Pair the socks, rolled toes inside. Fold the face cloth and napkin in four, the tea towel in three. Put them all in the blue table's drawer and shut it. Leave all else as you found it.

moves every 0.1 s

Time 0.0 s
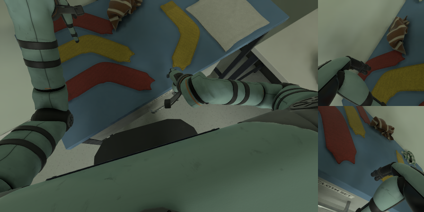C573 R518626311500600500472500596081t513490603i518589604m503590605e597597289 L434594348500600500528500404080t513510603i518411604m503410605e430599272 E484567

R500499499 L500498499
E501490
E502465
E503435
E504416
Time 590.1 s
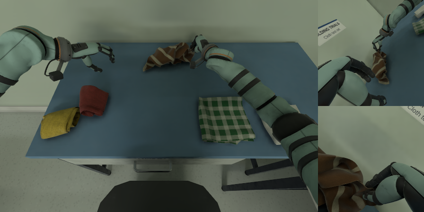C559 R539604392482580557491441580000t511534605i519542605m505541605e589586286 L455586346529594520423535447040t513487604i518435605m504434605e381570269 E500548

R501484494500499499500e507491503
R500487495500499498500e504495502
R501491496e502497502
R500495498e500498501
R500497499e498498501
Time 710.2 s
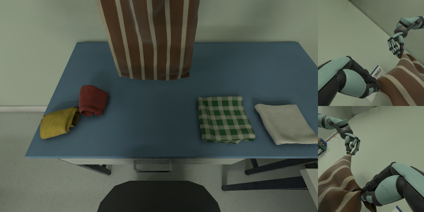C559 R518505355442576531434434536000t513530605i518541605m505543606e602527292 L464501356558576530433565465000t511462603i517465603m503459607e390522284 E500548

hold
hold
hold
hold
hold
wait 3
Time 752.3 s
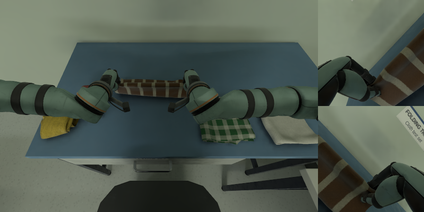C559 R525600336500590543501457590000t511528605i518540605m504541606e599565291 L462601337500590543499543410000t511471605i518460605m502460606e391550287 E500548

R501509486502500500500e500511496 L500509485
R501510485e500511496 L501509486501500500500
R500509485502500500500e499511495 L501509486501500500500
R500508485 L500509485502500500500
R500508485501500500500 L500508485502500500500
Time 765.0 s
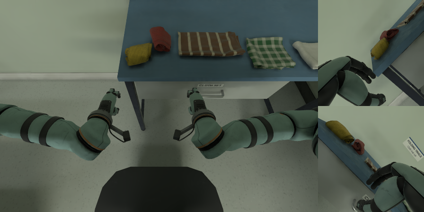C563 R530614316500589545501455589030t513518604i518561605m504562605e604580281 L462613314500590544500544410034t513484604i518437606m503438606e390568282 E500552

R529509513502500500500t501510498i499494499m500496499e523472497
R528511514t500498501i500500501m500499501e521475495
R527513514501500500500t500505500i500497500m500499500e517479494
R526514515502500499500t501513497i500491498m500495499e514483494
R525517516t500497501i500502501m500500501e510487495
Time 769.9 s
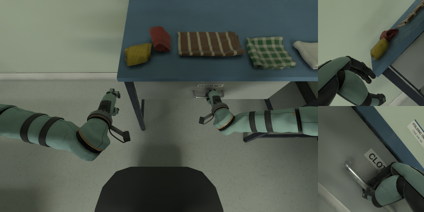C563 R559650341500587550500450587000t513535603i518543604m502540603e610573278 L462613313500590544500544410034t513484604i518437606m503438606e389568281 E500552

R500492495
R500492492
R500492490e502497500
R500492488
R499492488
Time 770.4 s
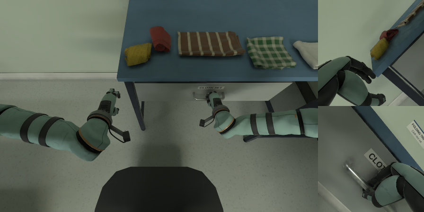C563 R559649338501587550500450587000t513535603i518543604m502540603e611573277 L462613313500590544500544410034t513484604i518437606m503438606e389568281 E500552

R499492488
R500492488
R500492489
R499492489
R499493491
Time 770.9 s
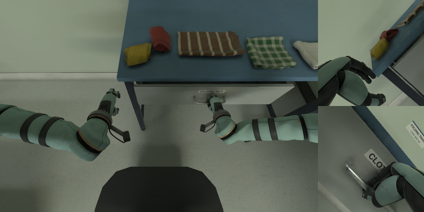C563 R559649333501587550500450587000t513535603i518543604m502540603e613574274 L462613313500590544500544410034t513484604i518437606m503438606e389568281 E500552

R500493493
hold
hold
hold
R499493495
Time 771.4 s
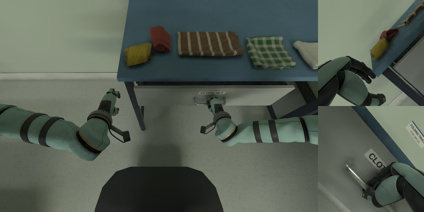C563 R559650331501587550500450587000t513535603i518543604m502540603e613574274 L462613313500590544500544410034t513484604i518437606m503438606e389568281 E500552

R499493491
R500494485500500500500e503498498
R500495481
R499496479
R499496478500500500500t504532480i498475485
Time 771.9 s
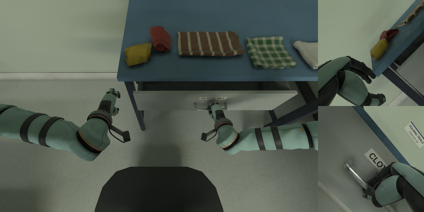C563 R559650325501587550500450587000t513536602i518543604m502540603e615575271 L462613313500590544500544410034t513484604i518437606m503438606e389568281 E500552

R499496478499500500500
R499496478e504500494
R499496478
R499496478
R500496478499500500500
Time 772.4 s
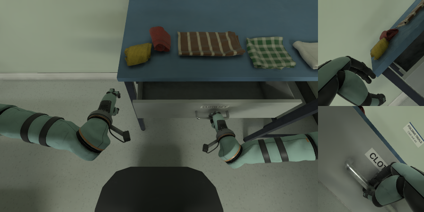C563 R559650313500587548501452587000t512537602i517543604m502540603e617577267 L462613314500590544500544410034t513484604i518437606m503438606e389568281 E500552

R499496478i498474484m502492496
R499496478
R499496478499499500500e503501494
R499496478t505530481m500490494e503500495
R499496478499500499500e503502493
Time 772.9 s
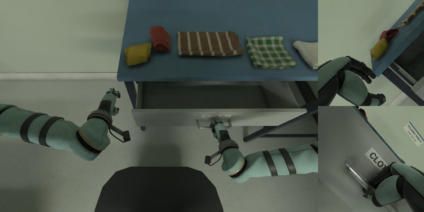C563 R559650303500588547501453588000t513537602i518543604m505539604e619578262 L462613314500590544500544410034t513484604i518437606m503438606e389568281 E500552

R499496478e502503491
R499496478499500500500e503502491
R499496477e503502491
R499496477
R499496478499500500500
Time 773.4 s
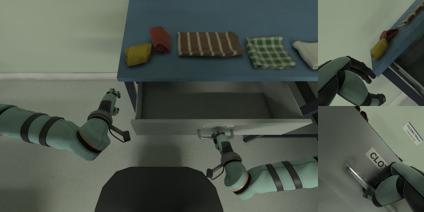C563 R559650292500589545501455589000t512537602i517542604m503539603e620581257 L462613314500590544500544410034t513484604i518437606m503438606e389568281 E500552

R499496478
R499496478499500499500
R499496478499499499500
R499496479499499500500i498474484m501490493e501502494
R499496480499500500500e501502494
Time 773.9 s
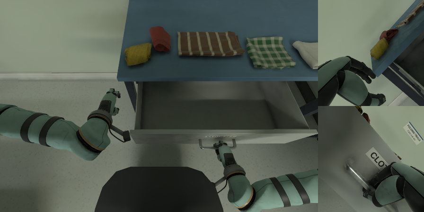C563 R559650281500590543500457590000t512537602i517542604m504538603e621582252 L462613314500590544500544410034t513484604i518437606m503438606e389568282 E500552

R499496484e501502494
R499496488
hold
hold
hold
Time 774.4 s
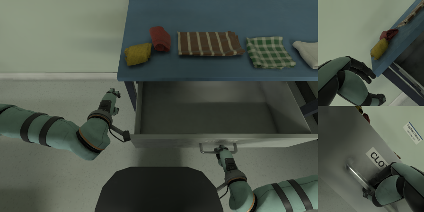C563 R559650277500590543501457590000t512537602i517542604m504538603e622583249 L462613314500590544500544410034t513484604i518437606m503438606e389568282 E500552

B496500500
B485500500
R499496495 B474500500
B473500500
B482500500
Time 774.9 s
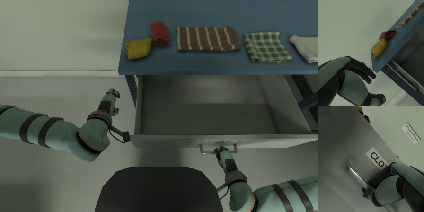C563 R559650277500590543501457590000t512537602i517542604m504538603e622583252 L462613314500589545500545411034t513484604i518437606m503438606e389569284 E500552

hold
hold
Rm500493495
hold
hold
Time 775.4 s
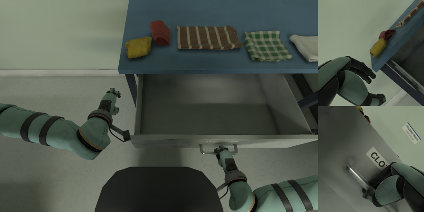C563 R559650277500590543501457590000t512536603i517541604m504537602e622583249 L462613314500590544500544410034t513484604i518437606m503438606e389568281 E500552

Ri498476485
hold
hold
R499498499t504523488i498482490m500495497
Rt501507497i499494497m500499499
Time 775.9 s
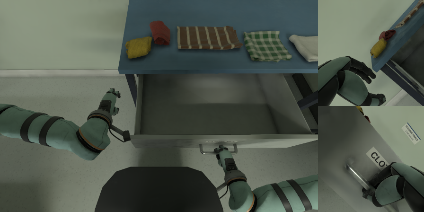C563 R559650277500590543501457590000t512536603i518541604m504537602e622583249 L462613314500590544500544410034t513484604i518437606m503438606e389568282 E500552

Rt500499500i500501500m500501500
Rt500498500i500501500m501502500
Rt500498500i500501500m500502500
Rt500498500i500502500m500502500
Rt499494501i500507500m501509501
Rt499488501i500513500m500513501
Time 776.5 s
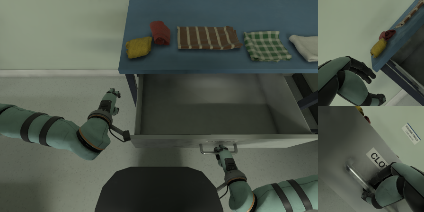C563 R559650277500590543500457590000t513533603i517545605m504540603e622583250 L462613314500590544500544410034t513484604i518437606m503438606e389568282 E500552

Rt500490501m500515502
Rm499511502
hold
Rt500498501
Rm499503500
hold
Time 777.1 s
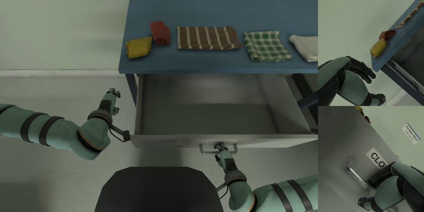C563 R559650277501590543500457590023t513521605i517557605m503556605e622583250 L462613314500590544500544410034t513484604i518437606m503438606e390568282 E500552

R500498499m499503501
Rm499504501
Rm500503501
R500498499
hold
Rm500502500
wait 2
R500496498m500501500
R500494497
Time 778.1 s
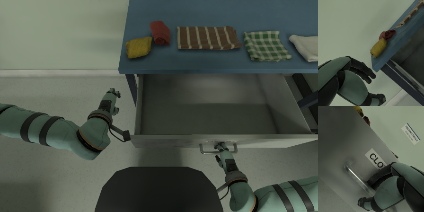C563 R559649277500590543500457590025t513521605i517557605m503559605e622583249 L462613314500590544500544410034t513484604i518437606m503438606e389568282 E500552

R500491496
R500489495501500500500m500499500
R500488494
R499488494
R499490495m500499500
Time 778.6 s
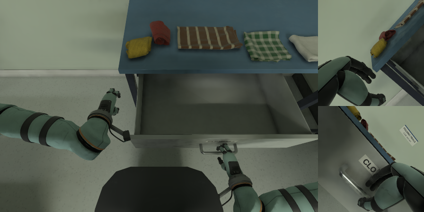C563 R559644274500590544500456590024t513521605i517557605m503558605e624581247 L462613314500590544500544410034t513484604i518437606m503438606e389568282 E500552

R500493496
hold
hold
hold
Re501501493
Re505501475
